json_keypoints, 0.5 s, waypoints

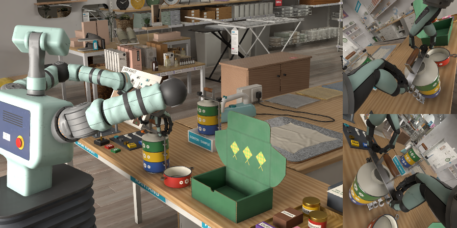R 497 -173 183, 0 1 -100, 98 18 0, 30, tips 13 18 104, 18 60 105, 3 61 106. L 527 -36 197, -16 -19 -97, -74 67 -1, 18, tips 14 -23 104, 18 -53 105, 4 -54 104. Base. Camera -775 -1477 812, 68 67 -29, 69 -72 -4
{"right": {"points": [496.2, -174.1, 302.7, 472.0, -177.9, 182.6, 521.3, -168.9, 182.8], "thumb": [12.9, 18.1, 104.2], "index": [17.9, 60.5, 105.0], "middle": [3.2, 61.3, 105.7]}, "left": {"points": [546.8, -13.4, 313.5, 513.2, -23.8, 197.2, 541.2, -49.0, 197.5], "thumb": [13.7, -23.3, 104.4], "index": [17.6, -52.8, 105.1], "middle": [4.2, -54.2, 104.4]}, "base": [0.0, 0.0, 0.000]}

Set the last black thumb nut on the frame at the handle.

{"right": {"points": [496.3, -173.9, 302.7, 471.9, -177.8, 182.6, 521.6, -168.7, 182.8], "thumb": [13.0, 17.9, 104.3], "index": [17.9, 59.8, 105.0], "middle": [3.2, 62.0, 105.6]}, "left": {"points": [546.9, -13.3, 307.4, 518.9, -28.8, 191.2, 535.8, -43.9, 191.4], "thumb": [14.9, -38.0, 99.7], "index": [17.6, -44.5, 102.8], "middle": [4.3, -50.0, 102.6]}, "base": [0.1, 0.0, 0.000]}
